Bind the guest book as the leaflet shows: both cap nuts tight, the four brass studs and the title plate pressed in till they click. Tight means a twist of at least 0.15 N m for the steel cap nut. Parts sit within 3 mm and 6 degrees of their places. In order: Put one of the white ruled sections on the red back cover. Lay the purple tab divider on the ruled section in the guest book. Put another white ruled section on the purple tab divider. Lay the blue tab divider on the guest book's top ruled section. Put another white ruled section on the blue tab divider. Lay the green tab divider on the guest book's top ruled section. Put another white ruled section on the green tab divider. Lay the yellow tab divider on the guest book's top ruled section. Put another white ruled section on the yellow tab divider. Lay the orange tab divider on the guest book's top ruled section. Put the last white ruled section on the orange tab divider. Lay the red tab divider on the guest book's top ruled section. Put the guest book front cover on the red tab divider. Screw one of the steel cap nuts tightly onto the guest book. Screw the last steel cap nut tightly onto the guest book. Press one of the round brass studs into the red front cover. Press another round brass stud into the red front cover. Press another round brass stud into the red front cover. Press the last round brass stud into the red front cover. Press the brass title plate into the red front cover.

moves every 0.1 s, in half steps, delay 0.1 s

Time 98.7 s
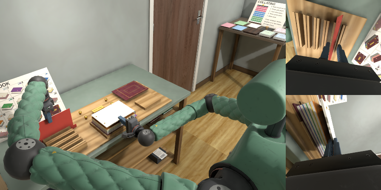C535 R466716502431500573500400500004e607714534 L377702478500600500430500571020e419635358

R502498500
hold
hold
hold
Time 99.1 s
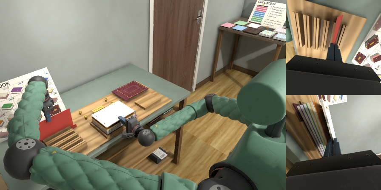C535 R466717502431500573500400500004e607714534 L377702478500600500430500571001e419635358

R504496498498500498500 L504480500
R504496498496500496500 L504460500
R504496500493500492500 L504426500e509478519
R502496500491500493500 L504400498e511466521
